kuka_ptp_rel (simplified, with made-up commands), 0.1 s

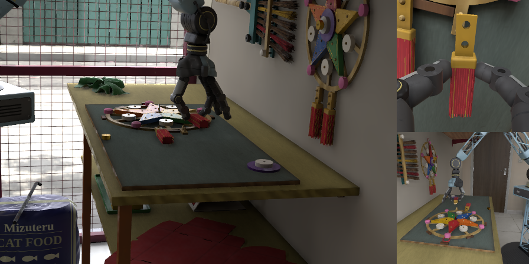R joints 27 33 12 108 -9 40 9, 663 -190 86, 0 0 -100, 95 -32 0, 23, tips 0 -24 175, 30 98 176, 0 22 177, -30 98 176. Torso joints 468. Base. Camera -670 -1577 517, 68 69 -25, 72 -69 5

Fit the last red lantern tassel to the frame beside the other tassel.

PTP_REL {A1 -0.58, A2 0.34, A3 -0.68, A4 0.59, A5 0.26, A6 -1.07, A7 2.11}
GRIP(8.0)
